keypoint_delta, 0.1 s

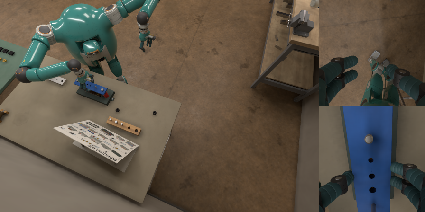R -523 1009 608, -2 100 1, -37 0 -93, 50, tips 0 -34 145, 12 33 146, -12 33 146. L -116 915 868, 0 100 0, -53 0 -85, 41, tips 0 30 146, 12 -29 147, -12 -29 147. Base. Camera 1983, -2 92 40, 100 2 0

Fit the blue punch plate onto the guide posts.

R500504500494500486506500514t500530490i500477494m500475493 L500500500502500504498500497t500500500i500499500m500500500 B500500500
